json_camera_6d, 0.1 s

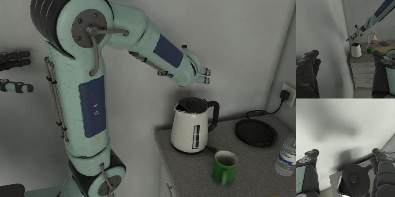R 137 -92 937, 16 -2 99, 98 11 -16, 152, tips 0 -92 177, 15 90 178, -15 90 178. L -385 -84 762, 90 -9 42, 38 59 -71, 152, tips 0 92 177, 15 -91 178, -15 -91 178. Camera 720, 0 -85 -52
{"right": {"position": [0.137, -0.092, 0.937], "rotation": [0.107, -0.993, -0.039, 0.981, 0.112, -0.160], "gripper": 0.152, "thumb": [0.000, -0.092, 0.177], "index": [0.015, 0.090, 0.178], "middle": [-0.015, 0.090, 0.178]}, "left": {"position": [-0.385, -0.084, 0.762], "rotation": [0.187, -0.802, -0.568, 0.384, 0.592, -0.709], "gripper": 0.152, "thumb": [0.000, 0.092, 0.177], "index": [0.015, -0.091, 0.178], "middle": [-0.015, -0.091, 0.178]}}

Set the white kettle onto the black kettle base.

{"right": {"position": [0.142, -0.084, 0.932], "rotation": [0.176, -0.983, 0.060, 0.966, 0.160, -0.204], "gripper": 0.152, "thumb": [0.000, -0.092, 0.177], "index": [0.015, 0.090, 0.178], "middle": [-0.015, 0.090, 0.178]}, "left": {"position": [-0.385, -0.084, 0.762], "rotation": [0.187, -0.802, -0.568, 0.384, 0.592, -0.709], "gripper": 0.152, "thumb": [0.000, 0.092, 0.177], "index": [0.015, -0.091, 0.178], "middle": [-0.015, -0.091, 0.178]}}
